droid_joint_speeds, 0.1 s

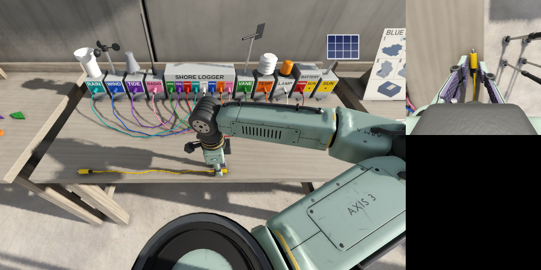R joints 72 104 -93 141 93 -88 161, 534 -55 28, -1 -18 -98, -100 5 0, 23. Torso joints 620. Base. Head 0 50. Camera 233 0 564, 64 0 -77, 0 -100 0

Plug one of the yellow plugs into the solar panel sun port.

[0.01, 0.10, -0.01, 0.00, 0.05, 0.08, -0.02, 0.81, -0.020, 0.000, 0.000, 0.00, 0.00, 0.00]
